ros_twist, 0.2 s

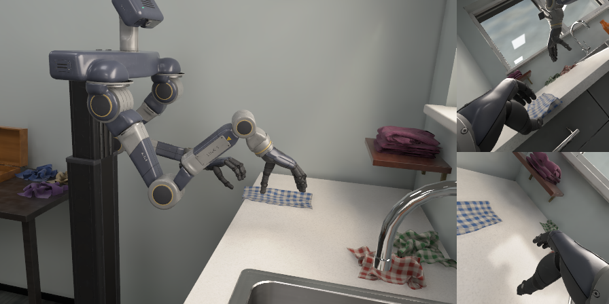R 579 -104 1039, 7 4 -100, 91 41 9, 96, tips 15 -10 123, 21 104 125, 4 104 126, -12 104 121, -28 103 103. L 378 158 949, 72 -26 -65, -61 22 -76, 41, tips 15 -19 124, 21 -75 125, 4 -74 126, -12 -75 121, -27 -77 109. Base. Camera 690 -1249 1442, -23 94 -25, 97 25 5

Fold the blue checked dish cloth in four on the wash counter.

right_twist: {linear: {x: 0.003, y: -0.007, z: 0.000}, angular: {x: 0.00, y: 0.01, z: 0.04}}
right_gripper: {position: 0.096}
right_thumb: {thumb_x: 0.000, thumb_y: 0.000, thumb_z: 0.000}
right_index: {index_x: 0.000, index_y: 0.000, index_z: 0.000}
right_middle: {middle_x: 0.000, middle_y: 0.000, middle_z: 0.000}
right_ring: {ring_x: 0.000, ring_y: 0.000, ring_z: 0.000}
right_little: {little_x: 0.000, little_y: 0.000, little_z: 0.000}
left_twist: {linear: {x: -0.009, y: -0.012, z: -0.008}, angular: {x: -0.02, y: -0.02, z: 0.00}}
left_gripper: {position: 0.041}
left_thumb: {thumb_x: 0.000, thumb_y: 0.000, thumb_z: 0.000}
left_index: {index_x: 0.000, index_y: 0.000, index_z: 0.000}
left_middle: {middle_x: 0.000, middle_y: 0.000, middle_z: 0.000}
left_ring: {ring_x: 0.000, ring_y: 0.000, ring_z: 0.000}
left_little: {little_x: 0.000, little_y: 0.000, little_z: 0.000}
cmd_vel: {linear: {x: 0.000, y: 0.000}, angular: {z: 0.00}}
